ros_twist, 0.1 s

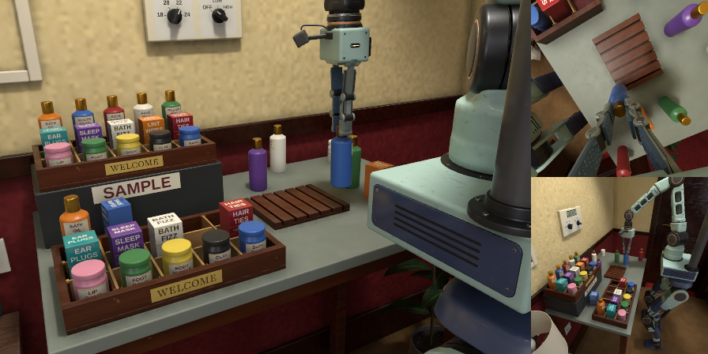R 387 -16 994, -1 -1 -100, 98 -21 0, 21. Base. Camera -311 536 1192, 83 -45 -33, -48 -88 -2

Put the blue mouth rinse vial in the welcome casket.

twist: {linear: {x: 0.134, y: 0.251, z: 0.002}, angular: {x: -0.01, y: 0.00, z: -0.82}}
gripper: {position: 0.016}
cmd_vel: {linear: {x: 0.000, y: 0.000}, angular: {z: 0.00}}
